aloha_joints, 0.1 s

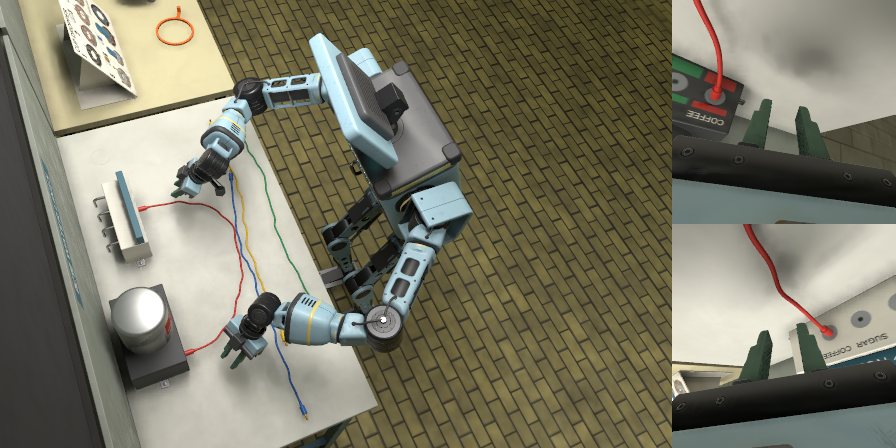R joints 87 32 -67 92 -147 94 -98, 633 -229 85, 51 -28 -81, 51 86 3, 30. L joints 113 47 -103 89 -124 64 -105, 657 343 88, 53 20 -82, -36 93 0, 30. Torso joints 440. Base. Camera 773 802 1725, -30 -40 -87, -91 40 13
[1.964, 0.822, -1.795, 1.545, -2.168, 1.111, -1.841, 0.27, 1.517, 0.551, -1.165, 1.611, -2.565, 1.632, -1.716, 0.28, 0.440, 0.000, 0.000, 0.000]

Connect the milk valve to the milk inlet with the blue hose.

[1.966, 0.875, -1.801, 1.612, -2.203, 1.188, -1.710, 0.27, 1.562, 0.564, -1.250, 1.661, -2.516, 1.730, -1.505, 0.28, 0.440, 0.000, 0.000, 0.000]
